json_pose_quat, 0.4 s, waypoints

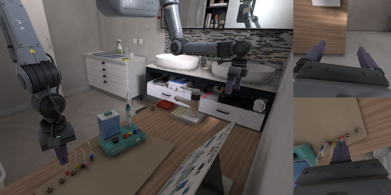R 329 -534 907, 0 0 -100, -7 -100 0, 3. L 518 266 1013, 0 0 -100, 0 100 0, 94. Base. Camera 823 -595 1320, -69 60 -41, 65 76 0
{"right": {"position": [0.329, -0.534, 0.907], "rotation": [0.001, 0.999, -0.034, 0.002], "gripper": 0.003}, "left": {"position": [0.518, 0.266, 1.013], "rotation": [0.000, 0.000, 1.000, 0.000], "gripper": 0.094}, "base": [0.000, 0.000, 0.000]}

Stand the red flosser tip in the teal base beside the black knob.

{"right": {"position": [0.329, -0.535, 0.974], "rotation": [0.001, 0.966, -0.257, 0.001], "gripper": 0.000}}
